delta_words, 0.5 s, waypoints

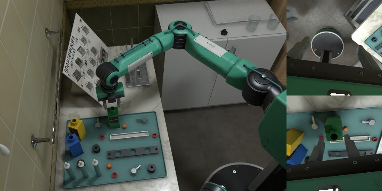R -138 1010 720, -1 100 1, 97 1 23, 47. L 142 814 174, 0 100 0, -57 0 83, 110. Base. Camera 1175, 0 79 61, 100 0 0

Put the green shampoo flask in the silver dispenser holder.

R down 36 away 1 tipaway 0 L right 0 tipaway 0
